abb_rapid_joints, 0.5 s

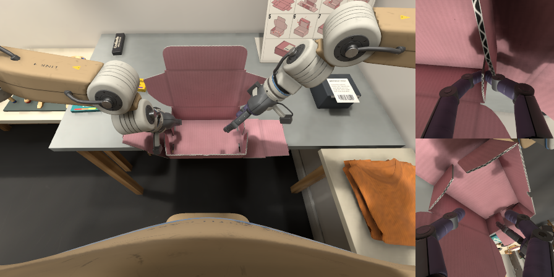R joints 92 30 -100 104 -52 3 20, 400 -76 122, 7 48 -87, -81 54 23, 60, tips 0 -38 146, 0 38 147. L joints 85 19 -107 109 -63 -42 86, 435 121 54, 51 -12 -85, -1 99 -14, 0, tips 0 6 145, 0 -6 146. Torso joints 511. Base. Head 0 60. Camera 88 0 564, 50 0 -87, 0 -100 0
T_ROB_R: MoveAbsJ [92.1,30.0,-99.9,103.8,-51.9,2.6,20.5], vmax, fine, tool0;
T_ROB_R: g_MoveTo 60.2;
T_ROB_R: Set_thumb [0.0,-38.3,145.9];
T_ROB_R: Set_index [0.0,38.4,146.7];
T_ROB_L: MoveAbsJ [84.7,19.5,-107.3,108.8,-63.1,-42.3,86.2], vmax, fine, tool0;
T_ROB_L: g_MoveTo 0.0;
T_ROB_L: Set_thumb [0.0,6.3,144.7];
T_ROB_L: Set_index [0.0,-6.2,146.2];
Set_torso [511.2];
Set_base [0.0,0.0,0.0];
Set_head [0.0,59.9];

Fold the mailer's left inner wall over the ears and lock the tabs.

T_ROB_R: MoveAbsJ [77.1,47.4,-101.1,97.4,-25.3,24.9,-32.8], vmax, fine, tool0;
T_ROB_R: g_MoveTo 60.6;
T_ROB_R: Set_thumb [0.0,-38.4,145.9];
T_ROB_R: Set_index [0.0,38.3,146.8];
T_ROB_L: MoveAbsJ [84.2,19.4,-107.5,108.1,-62.6,-41.9,85.5], vmax, fine, tool0;
T_ROB_L: Set_thumb [0.0,-18.1,129.8];
T_ROB_L: Set_index [0.0,31.5,118.2];
Set_base [0.0,-0.2,0.0];
Set_head [0.0,59.8];
